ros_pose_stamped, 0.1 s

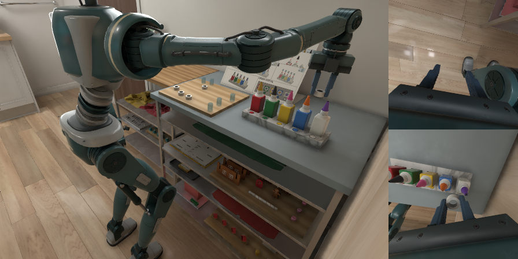R 460 -612 1041, -1 1 -100, 38 -93 -2, 30. L 144 290 462, -1 0 -100, -1 -100 0, 61. Base. Camera -311 -790 1309, 61 59 -53, 70 -71 1
right_pose: {position: {x: 0.4600, y: -0.6121, z: 1.0410}, orientation: {x: -0.981, y: -0.193, z: 0.004, w: 0.008}}
right_gripper: {position: 0.0297}
left_pose: {position: {x: 0.1438, y: 0.2899, z: 0.4623}, orientation: {x: 1.000, y: -0.004, z: -0.006, w: 0.002}}
left_gripper: {position: 0.0614}
base: {forward: 0.0000, left: 0.0000, turn_left: 0.000}

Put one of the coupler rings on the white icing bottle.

right_pose: {position: {x: 0.4708, y: -0.6388, z: 1.0384}, orientation: {x: -0.971, y: -0.240, z: 0.004, w: 0.003}}
right_gripper: {position: 0.0229}
left_pose: {position: {x: 0.1436, y: 0.2895, z: 0.4623}, orientation: {x: 1.000, y: -0.004, z: -0.006, w: 0.002}}
